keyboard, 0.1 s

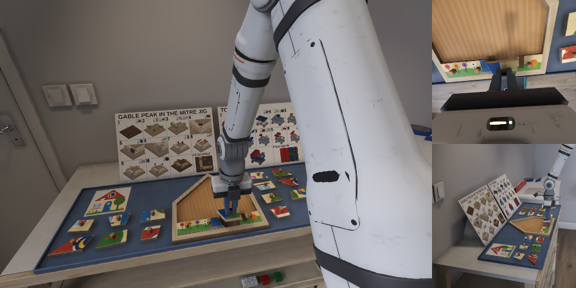R 42 475 464, 0 100 0, 99 0 17, 11. Camera 548, 0 47 89, 100 1 0

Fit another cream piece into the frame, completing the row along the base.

> f3 x11
